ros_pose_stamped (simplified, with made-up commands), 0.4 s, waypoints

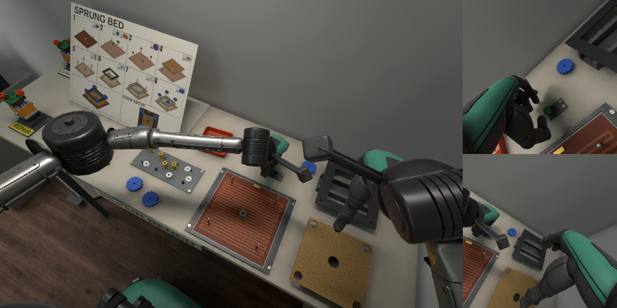R 494 -245 240, 0 0 -100, 100 0 0, 96, tips 15 -12 123, 21 106 124, 4 106 125, -13 107 122, -28 104 102. L 603 -86 36, 0 0 -100, -100 6 0, 13, tips 17 -27 106, 17 -67 107, 6 -43 74, -10 -40 66, -22 -39 60. Base. Camera 240 -152 603, 49 26 -83, 52 -85 4
right_pose: {position: {x: 0.4943, y: -0.2453, z: 0.2397}, orientation: {x: 0.707, y: 0.707, z: 0.000, w: 0.000}}
right_gripper: {position: 0.0960}
right_thumb: {thumb_x: 0.0149, thumb_y: -0.0120, thumb_z: 0.1231}
right_index: {index_x: 0.0211, index_y: 0.1056, index_z: 0.1242}
right_middle: {middle_x: 0.0039, middle_y: 0.1063, middle_z: 0.1253}
right_ring: {ring_x: -0.0126, ring_y: 0.1067, ring_z: 0.1216}
right_little: {little_x: -0.0282, little_y: 0.1043, little_z: 0.1022}
left_pose: {position: {x: 0.6035, y: -0.0859, z: 0.0361}, orientation: {x: 0.686, y: -0.727, z: 0.000, w: 0.000}}
left_gripper: {position: 0.0129}
left_thumb: {thumb_x: 0.0172, thumb_y: -0.0273, thumb_z: 0.1061}
left_index: {index_x: 0.0173, index_y: -0.0670, index_z: 0.1074}
left_middle: {middle_x: 0.0062, middle_y: -0.0434, middle_z: 0.0743}
left_ring: {ring_x: -0.0097, ring_y: -0.0403, ring_z: 0.0661}
left_little: {little_x: -0.0215, little_y: -0.0394, little_z: 0.0596}
base: {forward: 0.0000, left: 0.0000, turn_left: 0.000}

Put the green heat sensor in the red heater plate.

right_pose: {position: {x: 0.4943, y: -0.2452, z: 0.2397}, orientation: {x: 0.707, y: 0.707, z: 0.000, w: 0.000}}
left_pose: {position: {x: 0.6078, y: -0.0869, z: 0.0073}, orientation: {x: 0.698, y: -0.716, z: 0.001, w: -0.001}}
left_gripper: {position: 0.0126}
left_thumb: {thumb_x: 0.0172, thumb_y: -0.0272, thumb_z: 0.1061}
left_index: {index_x: 0.0168, index_y: -0.0670, index_z: 0.1074}
left_middle: {middle_x: 0.0062, middle_y: -0.0434, middle_z: 0.0744}
left_ring: {ring_x: -0.0097, ring_y: -0.0405, ring_z: 0.0661}
left_little: {little_x: -0.0205, little_y: -0.0394, little_z: 0.0597}
